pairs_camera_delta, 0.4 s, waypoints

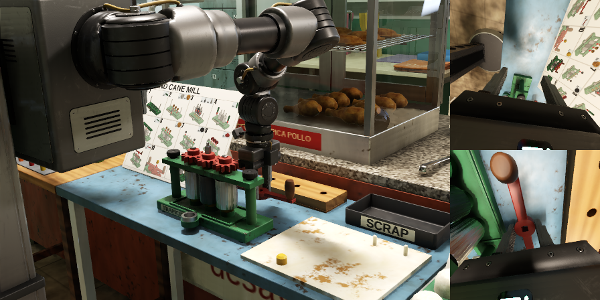R 89 101 1336, 5 95 30, 65 -26 71, 40. L -250 -100 1429, 4 95 29, 70 -24 67, 70. Base. Camera 557, -5 -95 -30

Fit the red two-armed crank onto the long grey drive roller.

R: position x=-45 y=-128 z=-50 rotation rx=+0.0 ry=-5.7 rz=-1.8 grip=-10 | L: position x=-1 y=+0 z=-1 | base forward=+0 left=+0 turn_left=+0.0
